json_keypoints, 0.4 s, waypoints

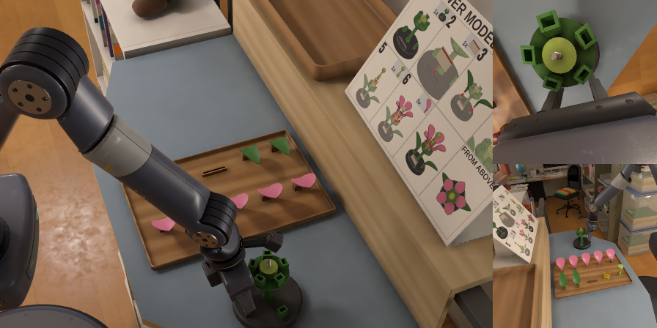R 551 -151 60, 21 -1 -98, 21 -98 5, 49. Base. Camera 459 -800 1098, 10 68 -73, 99 -15 0
{"arm": {"points": [525.6, -149.8, 177.7, 543.7, -117.0, 58.7, 558.2, -184.1, 62.2]}, "base": [0.0, 0.0, 0.000]}

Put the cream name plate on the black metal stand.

{"arm": {"points": [526.3, -149.4, 175.7, 545.4, -121.6, 56.8, 557.8, -179.0, 59.9]}, "base": [0.1, 0.0, 0.000]}
